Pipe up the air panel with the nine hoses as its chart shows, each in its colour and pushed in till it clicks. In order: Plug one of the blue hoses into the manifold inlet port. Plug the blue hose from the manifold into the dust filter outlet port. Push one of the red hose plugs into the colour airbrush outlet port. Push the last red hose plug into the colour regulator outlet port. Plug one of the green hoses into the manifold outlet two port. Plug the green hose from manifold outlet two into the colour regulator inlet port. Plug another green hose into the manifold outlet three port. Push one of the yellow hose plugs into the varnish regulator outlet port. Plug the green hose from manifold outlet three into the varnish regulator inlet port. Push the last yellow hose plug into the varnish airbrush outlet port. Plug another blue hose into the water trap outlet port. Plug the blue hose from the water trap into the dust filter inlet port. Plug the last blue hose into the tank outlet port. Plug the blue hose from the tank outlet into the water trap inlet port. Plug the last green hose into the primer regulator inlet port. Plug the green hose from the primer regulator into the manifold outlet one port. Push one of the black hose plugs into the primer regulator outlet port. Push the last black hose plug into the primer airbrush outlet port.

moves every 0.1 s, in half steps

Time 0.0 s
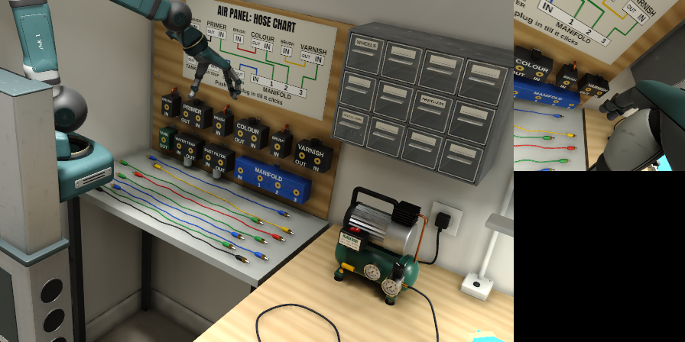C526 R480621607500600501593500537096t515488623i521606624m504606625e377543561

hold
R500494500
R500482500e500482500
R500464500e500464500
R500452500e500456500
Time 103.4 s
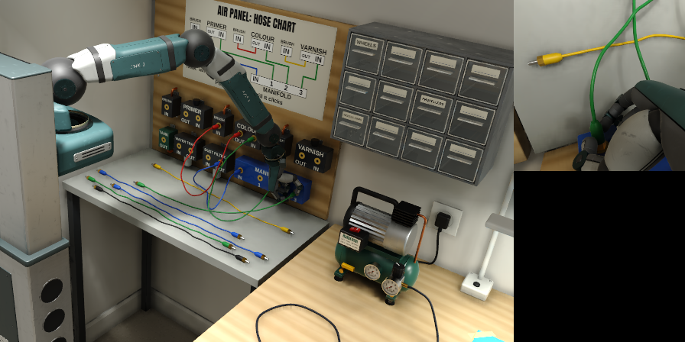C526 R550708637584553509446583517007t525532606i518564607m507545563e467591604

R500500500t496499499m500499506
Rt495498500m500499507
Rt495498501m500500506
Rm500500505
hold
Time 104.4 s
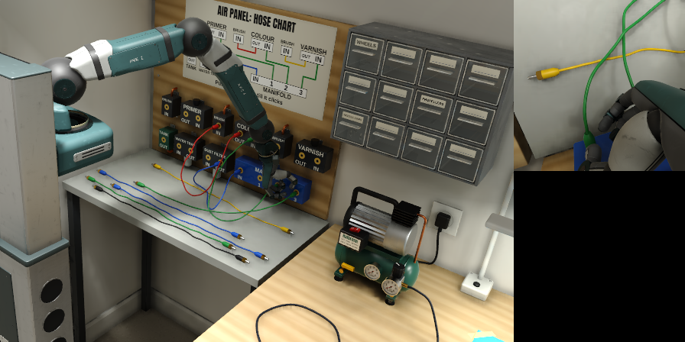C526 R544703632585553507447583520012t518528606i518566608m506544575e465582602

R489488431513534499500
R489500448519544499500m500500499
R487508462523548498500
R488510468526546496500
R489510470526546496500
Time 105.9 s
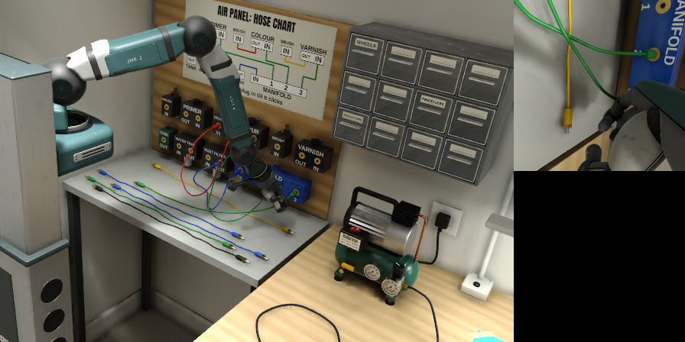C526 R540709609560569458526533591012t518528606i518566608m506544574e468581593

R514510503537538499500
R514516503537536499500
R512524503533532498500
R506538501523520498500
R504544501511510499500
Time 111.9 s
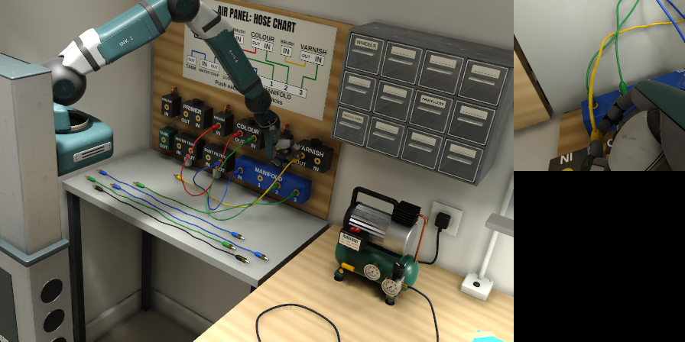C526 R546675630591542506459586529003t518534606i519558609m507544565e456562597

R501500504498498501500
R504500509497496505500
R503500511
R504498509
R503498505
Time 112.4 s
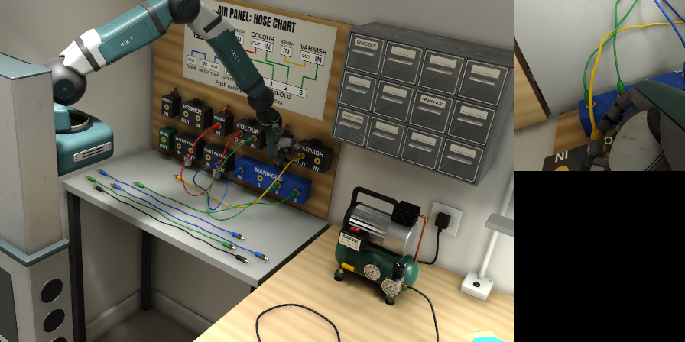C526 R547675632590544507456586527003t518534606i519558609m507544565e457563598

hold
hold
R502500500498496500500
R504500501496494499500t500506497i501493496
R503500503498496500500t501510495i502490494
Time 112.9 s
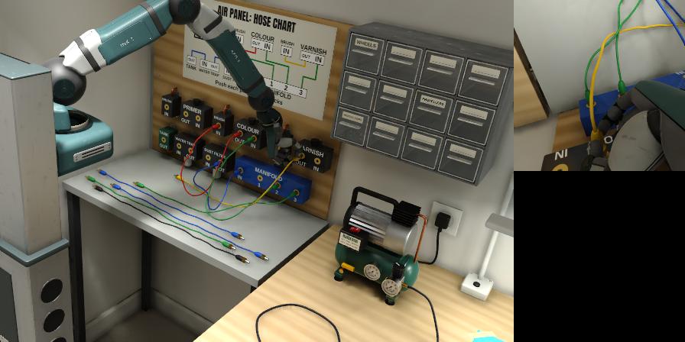C526 R547675633590544509456586524003t518534606i518558608m507544565e457563598

R503500503t501512494i502488493m500500499
R503500503t501514493i503486492m500501498
R505500503498498501500t501516491i503484490
R510500511497496505500t501518490i504482489
R516500519494494507500t501520488i504481487m500500499
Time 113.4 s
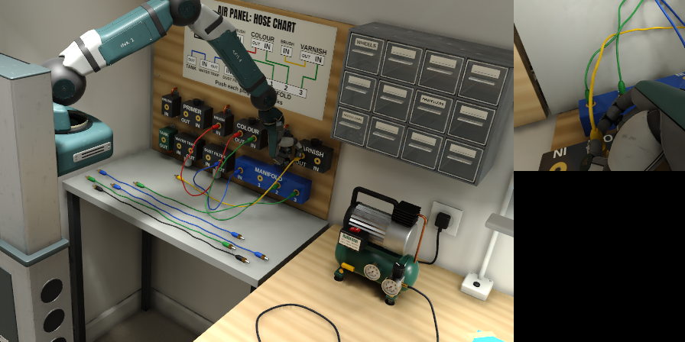C526 R548675634588546509453586521003t519534606i519557608m507545563e457564598

R519500523494494509500t501522486i504479485
R521498524494494509500
R520498520t500522486
Ri504480486
hold
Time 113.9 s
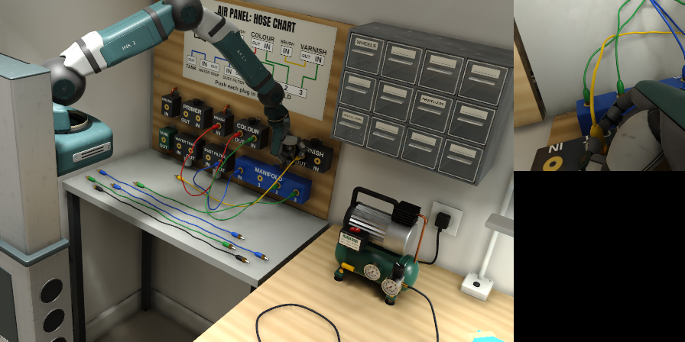C526 R549675636585551510448584516002t522535606i519557608m507545563e459568600

hold
R505498503
R499500498t499516490i503484490
R499500498500500500500t500506497i501494497
R499500498t500499500i500501500
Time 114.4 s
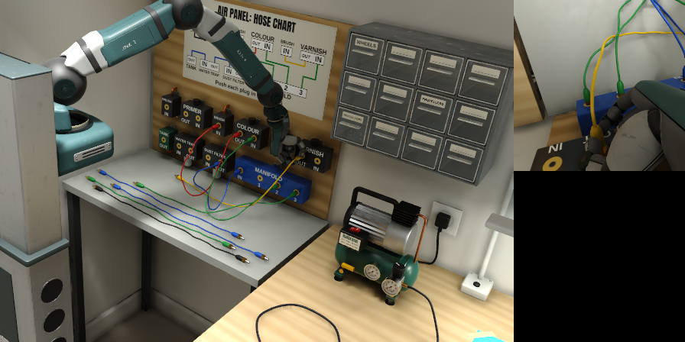C526 R549675636586550511448584516002t522534606i519557608m507545563e459567600

Rt500496501i500503500
Rt501495501i500505499
hold
Rt499499499i499503500m500499502
Rt497500499m500499506
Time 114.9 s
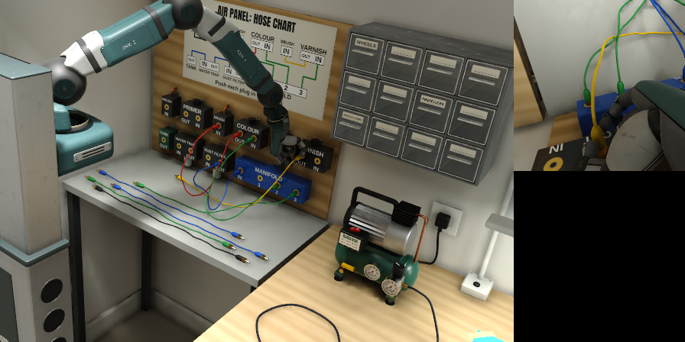C526 R549675636586550510448584516009t522530606i518563607m507544564e459567600

Rm500498507
Rt497500500i500501500m500499507
Rm500500506
hold
hold
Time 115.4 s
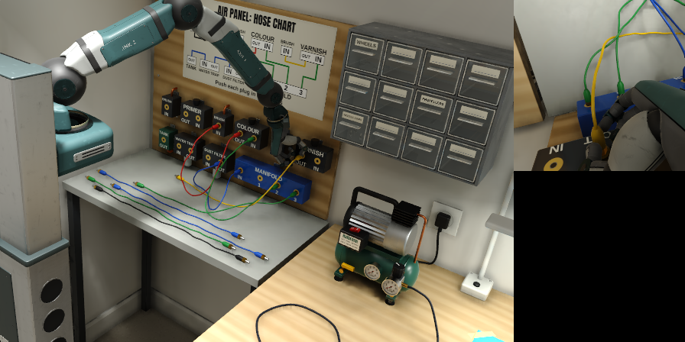C526 R549675635586551510448584516009t518530606i518564608m507543573e459567600

R479488495
R454476486t499498500i499501500
R439472466502506500500
R431480454506516501500i500501500
R426494473516530504500
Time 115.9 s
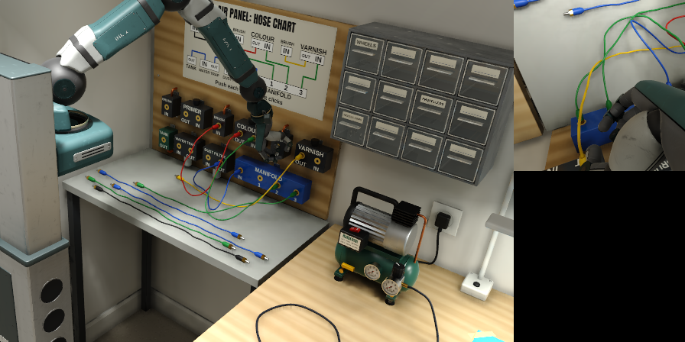C526 R535670628586551505450583524012t517528606i518565608m507543574e452555596

R421506501523540508500
R421512519527544509500
R423514526527546509500
R425516528528544511500
R425516528528544511500
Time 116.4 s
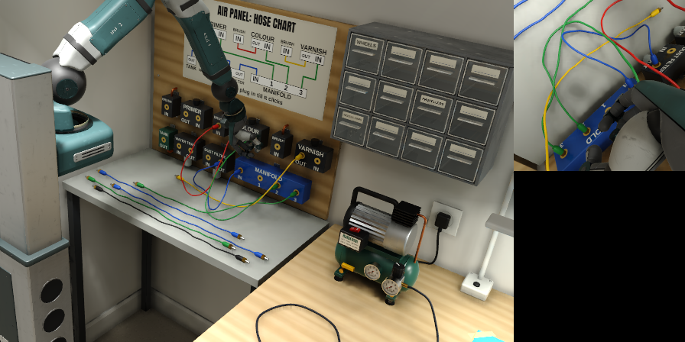C526 R515674632580558486460570559012t517528606i518565608m507543574e444549599

R423518528528544513500
R425520528530542514500
R425520528530542514500
R425520528529542516500
R425520526529542518500
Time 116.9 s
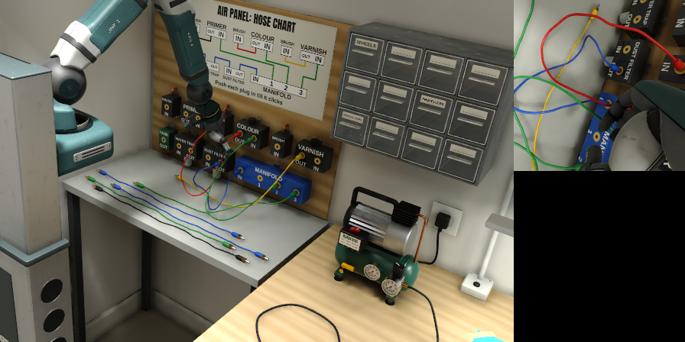C526 R492680639561575474486543589012t517528606i518565608m507543574e438547603

R425520526530542518500
R425520526530542518500
R426522524530540520500
R426522524530540520500
R426522524529540522500
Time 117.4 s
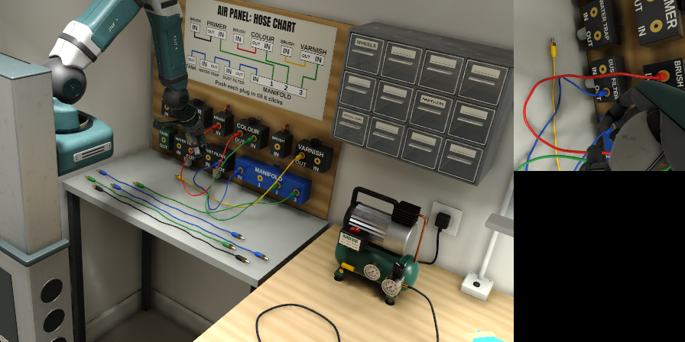C526 R472687645536591478519516597012t517528606i518565608m507543574e434548609

R426522522529538524500
R424524522529538524500
R424528522528536526500
R426532522528536528500
R424540522528536528500
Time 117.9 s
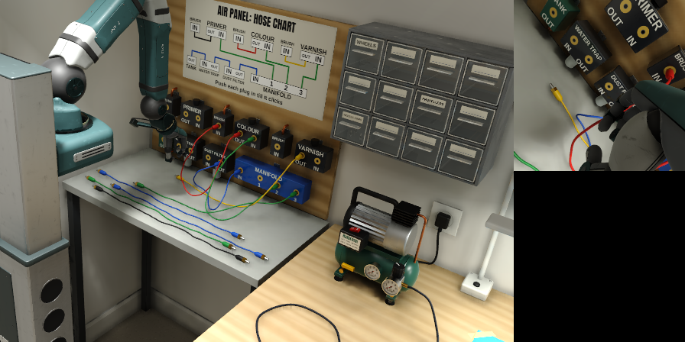C526 R451695651507600496550499586012t517528606i518565608m507543574e431553618

R423546519529536530500
R423556519529534532500
R425564520527532532500
R433566518524528529500
R445566515518522525500
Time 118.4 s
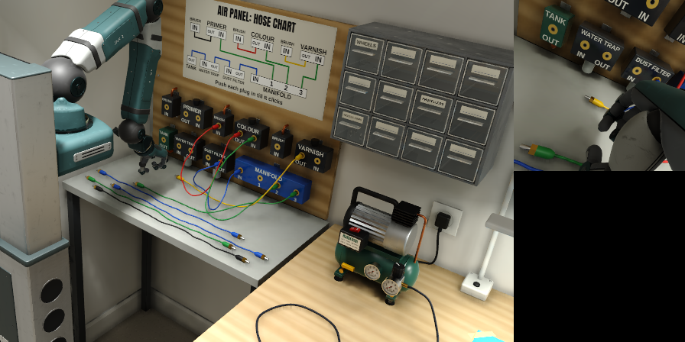C526 R431711657482596522574499567012t517528606i518565608m507543574e428572635

R465562510511514515500
R484552504506506508500
R496530501
hold
hold
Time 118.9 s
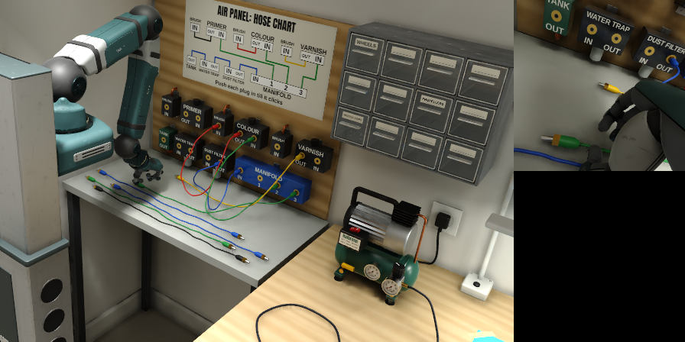C526 R427720658478594527577500564012t517528606i518565608m507543574e428586641

hold
R489512512501498502500
R480524522503496503500
R478528523503496503500
R480526520503498503500
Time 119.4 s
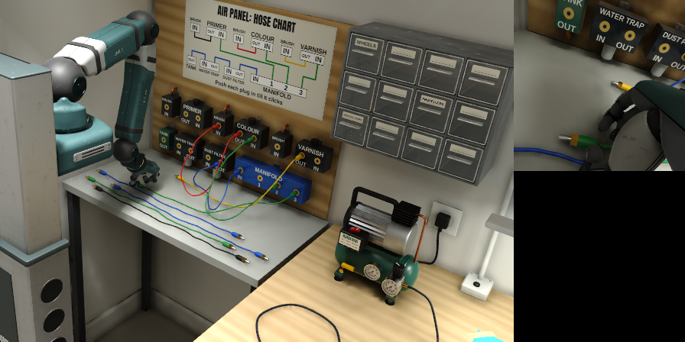C526 R423724662476593528575500566012t517528606i518565608m507543574e425590644

R488526514
R495524505502500500500
R498514501
Rt500500501
Rt500499501i500495500
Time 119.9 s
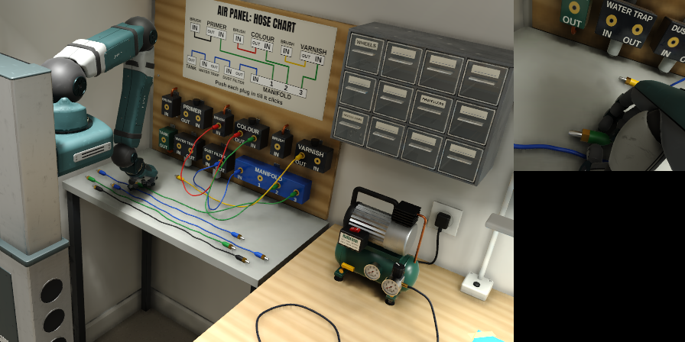C526 R422728663474592529575500566011t517529605i518565608m507543574e423595646

hold
Ri500495500
Ri500495500
Ri500495500
Ri501495500
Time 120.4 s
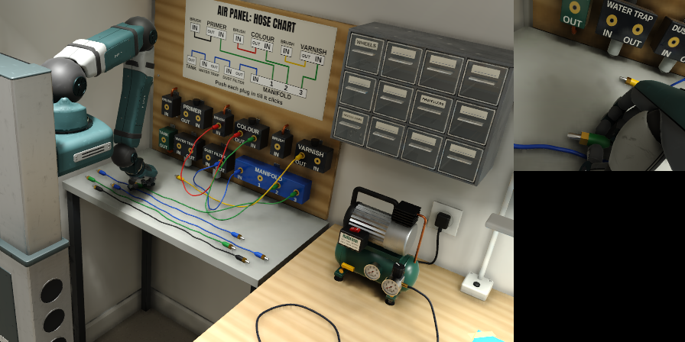C526 R422728663474592529575500566007t517529605i518557608m507543574e423595646

Ri501495500
Ri501495500
Rt501500501i500499499
Rt501503500i500497497m500500499
Rt501506499i501494496m500500497
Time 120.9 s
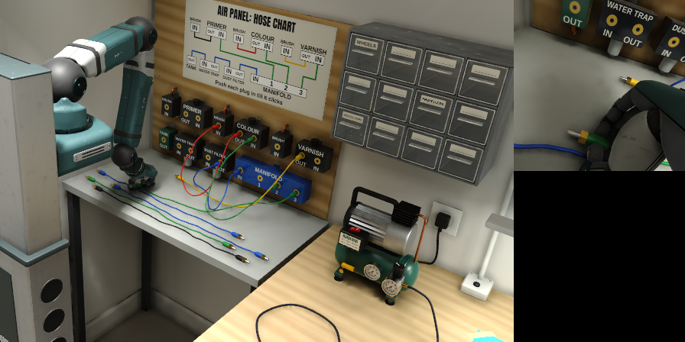C526 R421728663474592529575500566004t517530605i519554607m507543573e423595646

Rt501507499i501493496
Rm500500497
Rt500506498i502491496m500500497
Rm500500497
Rt500506497i502490495m500500497
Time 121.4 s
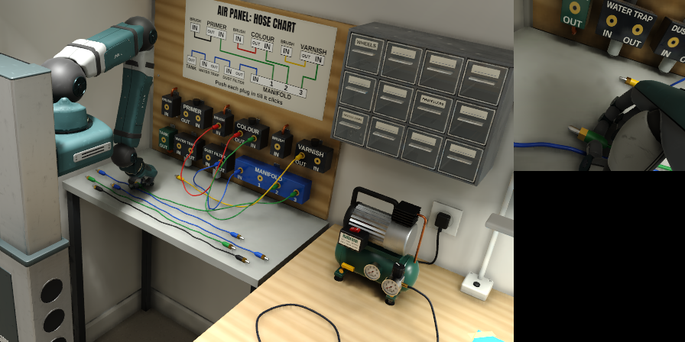C526 R421728663474592529575500566002t519533606i520555609m507544569e423595646

hold
Rm500500497
hold
R508502508i501489495m500500497
R515498514500502500500
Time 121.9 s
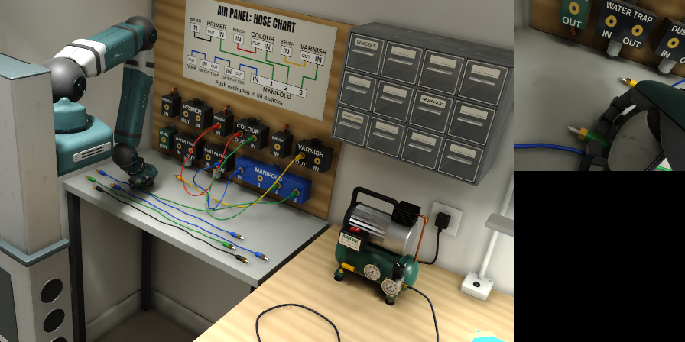C526 R422728664475592529575500566002t519533607i520555610m507544564e423595645

R518500517
R519506515500502500500t499507496i500489493m500501499
R512506509500502500500t499505496i500491494m500501501
Rt499501499i499499496m500500505
Rt498497499i498508498m499501508
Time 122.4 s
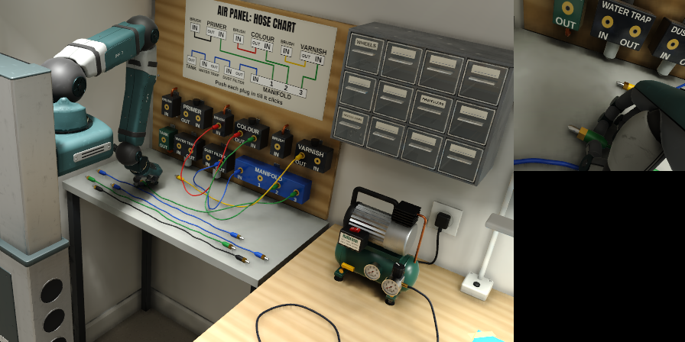C526 R425728667475592529576500564002t519533606i520556608m507544567e425594645

Rt498495500i498510499m499500506
R502502500t498494501i498510500m500500506
Rt499497500i498505500m500499504
Ri499501500
Rt500499500
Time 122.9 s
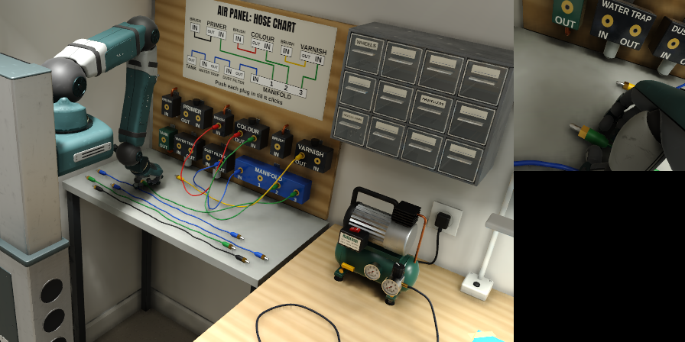C526 R426729667475592529577500564012t517528606i517566608m506544574e425594645

R500492498
R503478497
R509470490500504500500t500501500
R517470482500506500500
R520474480500508500500
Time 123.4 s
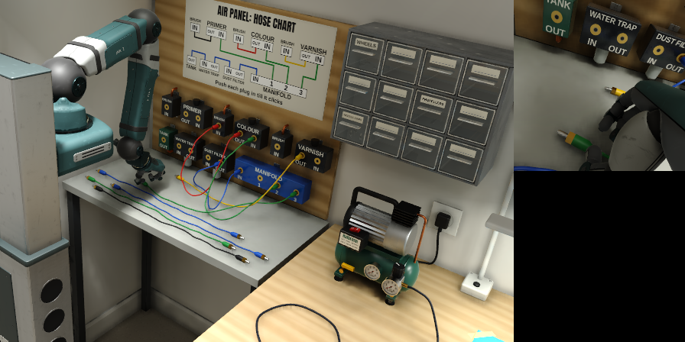C526 R428722664476592530579500562012t517528606i517566608m506544574e426589643

R517480482500506500500
R511488488500504500500
hold
hold
R489512512503500503500
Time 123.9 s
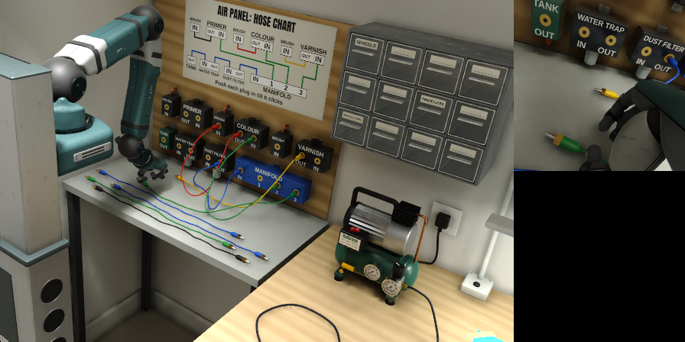C526 R430720663477592531580500560012t517528606i517566608m506544574e428586641

R478522523507500506500
R478526523507500504500
R483526516507500504500
R491526510
R497524503
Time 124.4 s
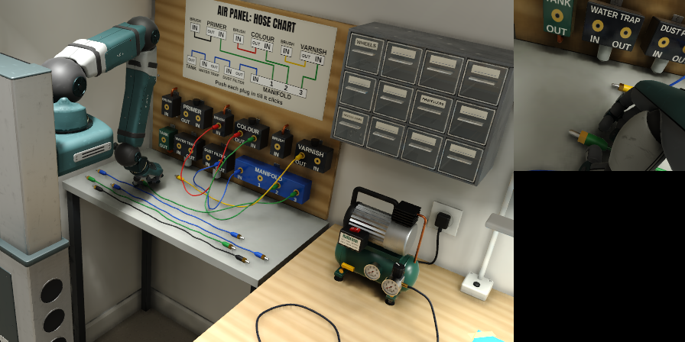C526 R425727667473589536580500560012t517528606i517566608m506544574e425595645

R500516500
hold
hold
Rt500504500i500495500
hold
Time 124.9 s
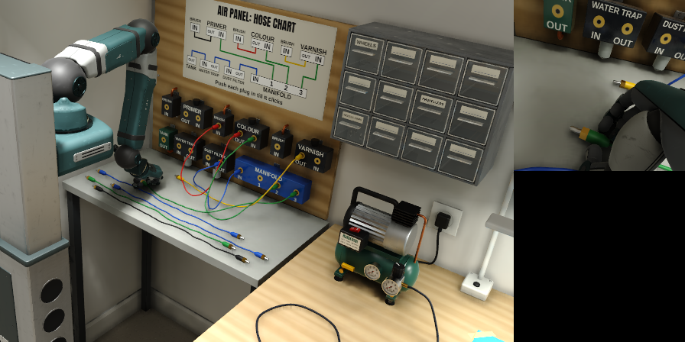C526 R425729667473589536580500560010t518529606i518564608m506544574e425596645

Rt500504500i501495500
Rt500503500i501495500
Ri501495500
Rt499499500i500495500
Rt500499499i500499499
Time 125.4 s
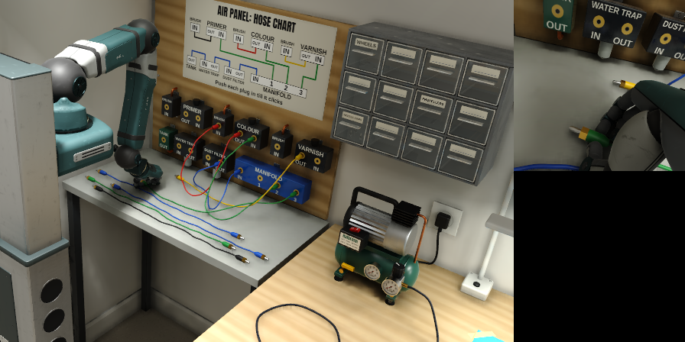C526 R425729667473589536580500560004t518531606i518558608m506544574e425596645

Rt500503498i500496498m500500499
Rt500507498i501494497m500500497
Rt500505498i501495498
Rt500503499i501497499m500500497
Rm500500497
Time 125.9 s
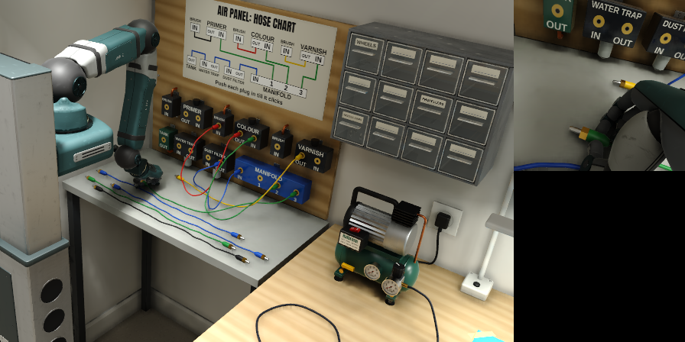C526 R425729667473590536580500560002t518533606i519557608m506544571e425597645

Rm500500497
Rm500500497
hold
R500484498i500496498m500500497
R503452495498502501500
R512432478495508505500
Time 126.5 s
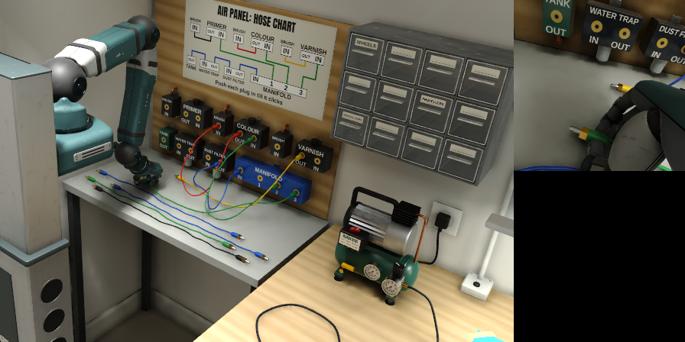C526 R426724667473590535581501559002t518534606i518558608m506544566e425591644

R523432452487516509500t500503499i501495498m500501499
R535444428482524514500
R543456412477530519500t500505498i501494497m500501499
R549464403476536521500i501493497m500500498
R554468400478540521500t500506497
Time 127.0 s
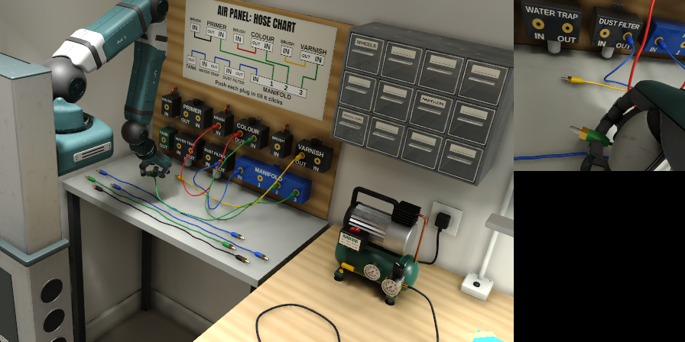C526 R435709647468591528591521536003t518534606i518557608m506545564e434570630

R563470400480542520500t501507496i502492496m500500499
R570468404486544515500
R577468410491544510500
R584468414494542507500
R592468422500540500500
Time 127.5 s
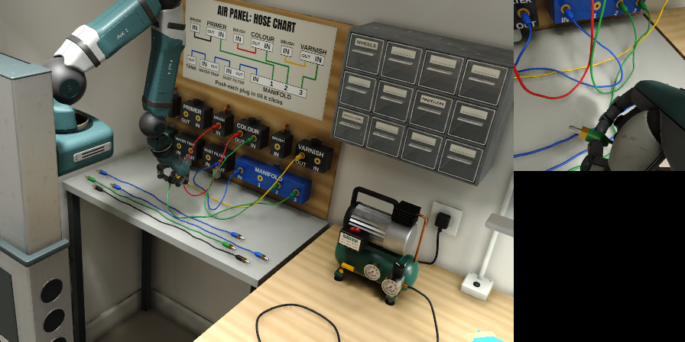C526 R453701623468589532593535495002t518534606i520557608m506545563e446556607

R596468430503536495500
R599468435505532489500
R603468437505530487500
R604470440506528485500
R602470441504524483500
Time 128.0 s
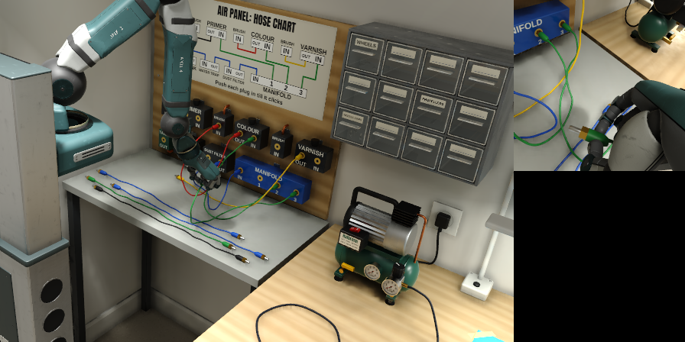C526 R480692607487589543591528469002t518534606i520557608m506545563e450550588

R602470441504522484500
R605468444504522484500
R605470454503520486500
R605472467504516493500
R607474492506514501500t500505497i500493496
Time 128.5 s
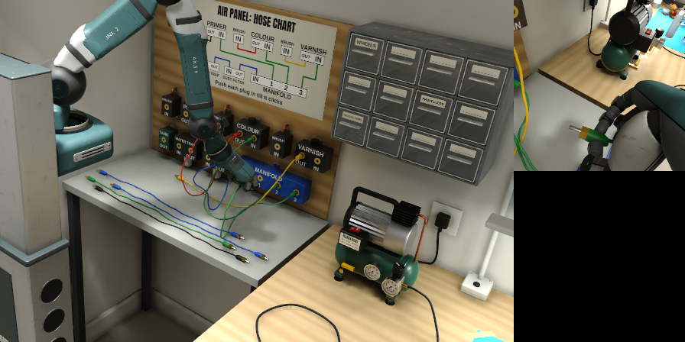C526 R508683596506588547586520453002t518534606i520557608m506545563e452549577

R605478525507514512500t500506497
R604480545508512518500t501507497i501492496
R604480553507514520500
R602480553507514520500
R598482552505514520500
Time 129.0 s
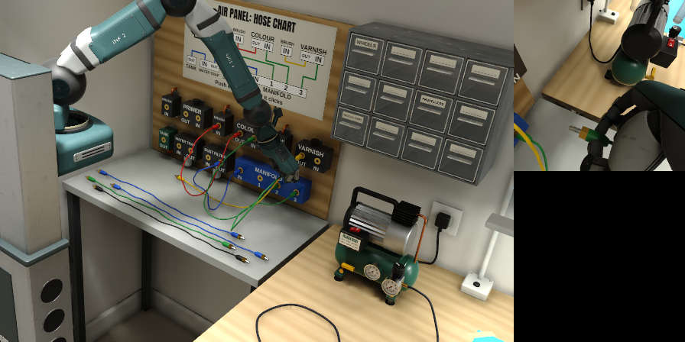C526 R537678608498585553575537445002t518534606i519557608m506545563e458557581

R586486551504512516500
R564492547502506509500
R544498544501498502500
R535502542500496500500
R523502531
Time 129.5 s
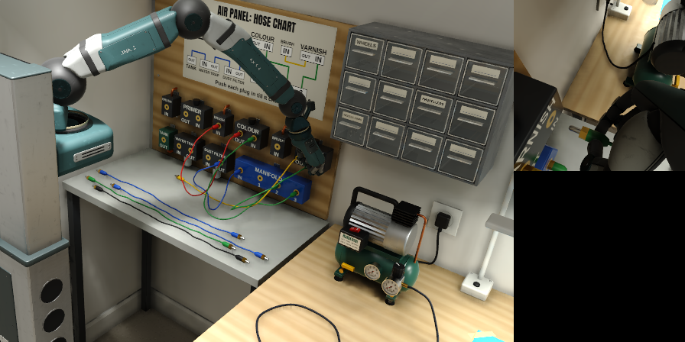C526 R553676621492583555569544443002t518534606i519557608m506545563e465570587

R509502515500498498500
Rt501505497i501493496
Rt500503499i500495498
Rt500502499i500496498
Rm500500501
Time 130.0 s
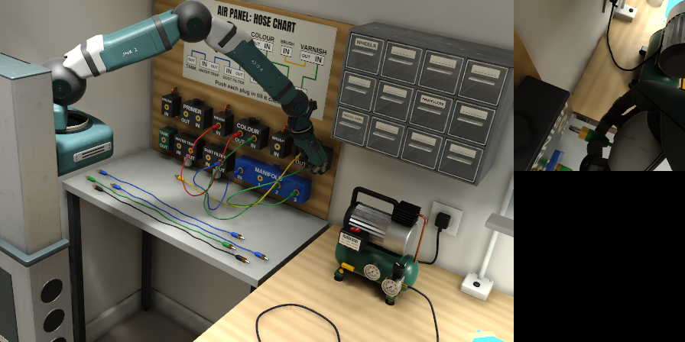C526 R554677622492583555570544444003t519533607i518557609m506545563e466571588

Rm500500502
hold
hold
R505498503501498494500
R508496508501494488500
R508496510501496490500
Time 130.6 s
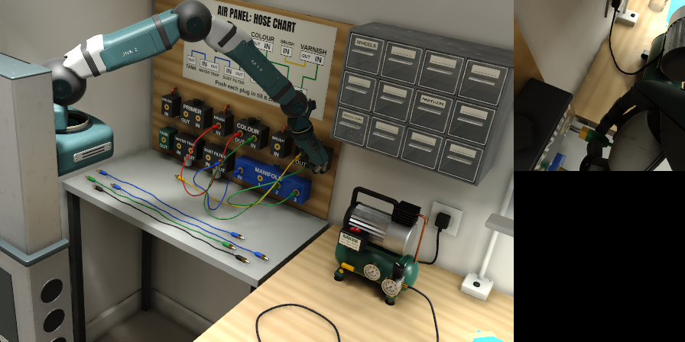C526 R555676623495583555573541445003t519533607i518557609m506545565e465571588

R506498510501498496500
R505500505
hold
hold
hold
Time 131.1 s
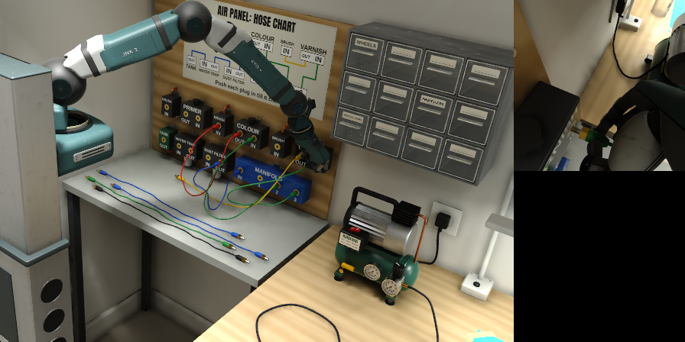C526 R556676624496583556574540446003t518533606i518557609m506545565e465571589

hold
hold
R500500502502504499500
R499500504505506497500t500505497i501493496m500500501
R501500504502504499500t500509496i502490494
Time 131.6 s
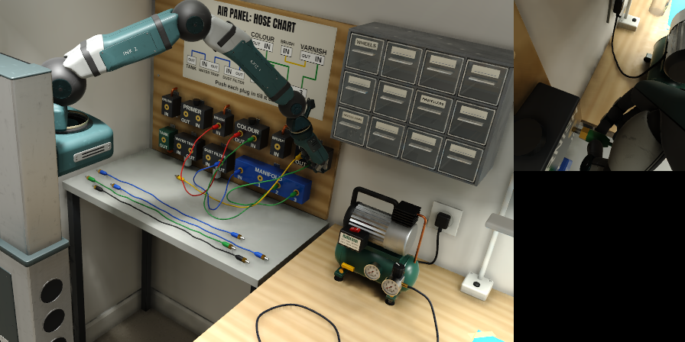C526 R556676625498582557573540445002t518534606i518557608m506545565e465571589

R501500504t501511495i503488493m500500499
R501500504500502502500t502513494i503486492
R502500507501502502500t502515492i502484490m500500498
R507498514500506506500t502517491i499482487
R512500519501510513500t503519489i503481486
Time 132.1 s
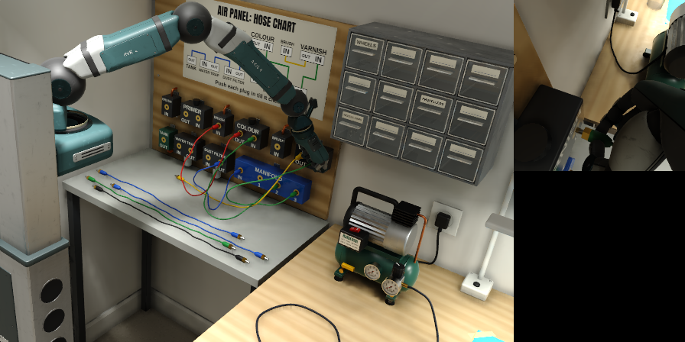C526 R557676626497581558569544442001t517535606i519557608m506545563e466572589

R516502525503512513500t504520488i505480485
R516500527501510513500t505520488
R512498524
R508500517500502502500t506520488m500501499
R506498516500500500500
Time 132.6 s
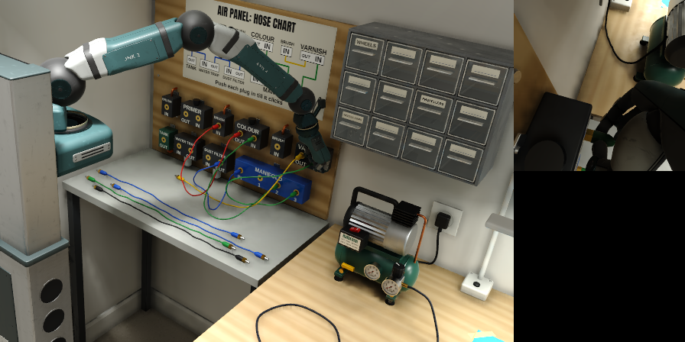C526 R558676629495580560561550438000t514536605i518557607m506545563e467577591

hold
hold
hold
R503498505
R499500498500500500500t505514492i503483490
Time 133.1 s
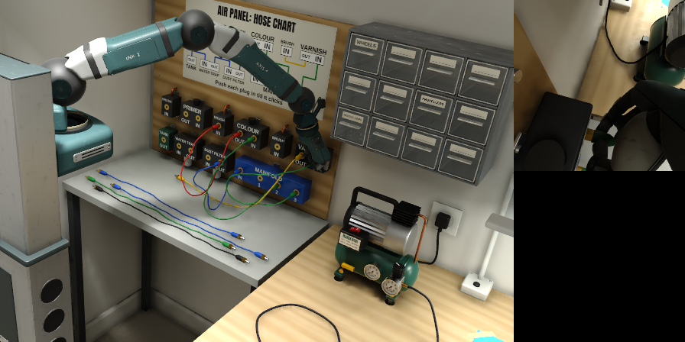C526 R558676629495580560561550438000t514536605i518557607m506546562e467577591

R499500496t501505497i501494497
Rt499499500i500501500
Rt499497501i499503500
Rt499495501i499504499
R500500498500500500500t500495501
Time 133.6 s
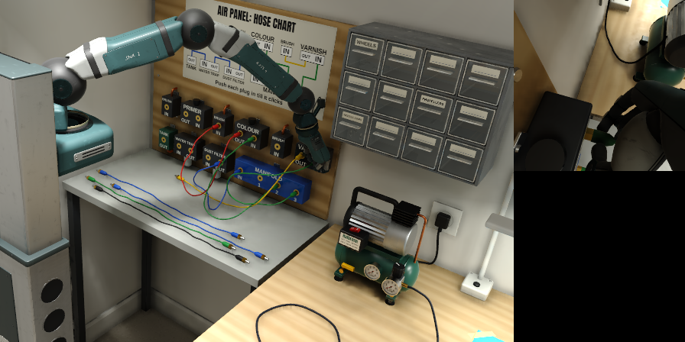C526 R558676629495580559561550438007t513532606i518562607m506546562e467576591

Rt500499499i500502500
Rt502500500i500502501m500499504
Rt503500500m500498507
Rt504499501m500498507
R500500502m500499507
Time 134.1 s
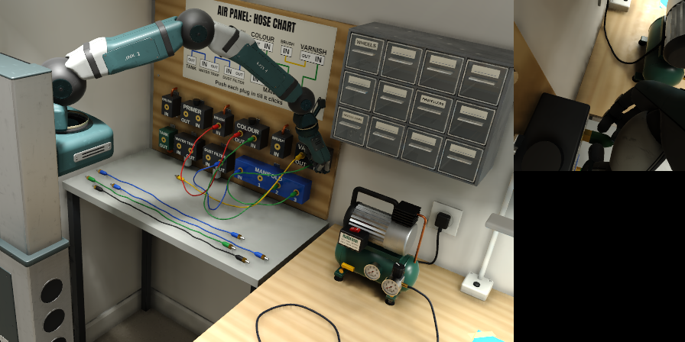C526 R558676628495580559561550438008t516531606i518564608m506543569e467576590

Rm500500505
hold
hold
Rm500500501
R499496496t500498500i499501499
R499478481500502500500
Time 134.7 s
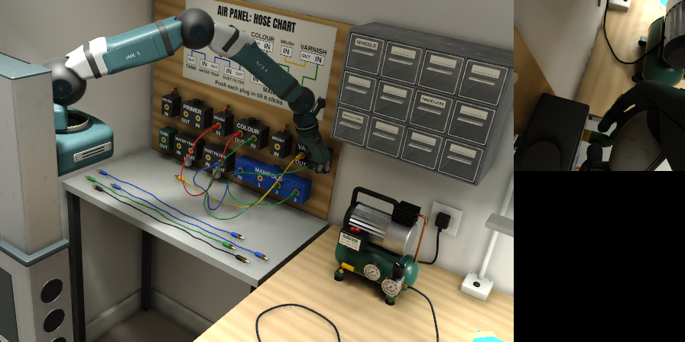C526 R558675627495580559561550438010t517529606i518565608m506543574e467576590

R490464465500504500500
R466464448500504498500i500501500
R439474447499500498500
R412488480497488495500
R395500516496476491500
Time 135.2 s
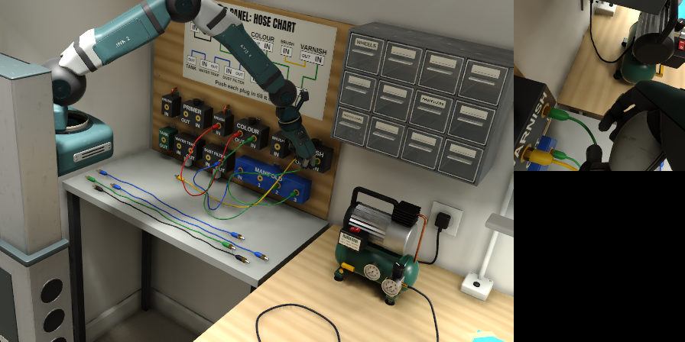C526 R546669618497581559563547438011t517529606i518566607m506543574e459559585

R391508538495468488500
R395508547492464490500
R395508554492462490500
R396508558495460488500
R397510563495460486500
